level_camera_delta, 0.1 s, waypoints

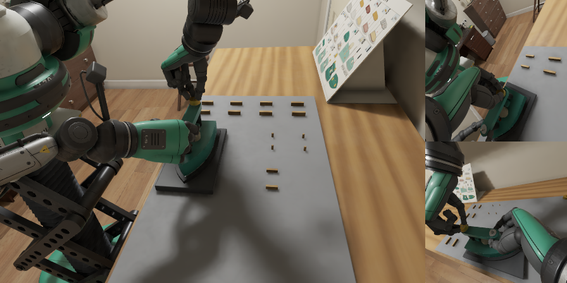R -87 322 469, 15 58 80, 98 -1 -18, 13, tips 15 27 124, 15 64 125, 7 45 63, -10 43 56, -22 42 51. L -69 293 573, 1 100 0, 70 -1 -71, 7, tips 20 -37 123, 23 -59 124, 6 -61 124, -10 -41 58, -22 -41 52. Base. Camera 442, -5 60 80, 100 9 0

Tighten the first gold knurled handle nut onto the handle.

R501500500500500501487t501520494i503482494m500500500r500499501l500500500 L501505500500499500518t496513501i501490501m500491501r500501506l501501505 B501499500
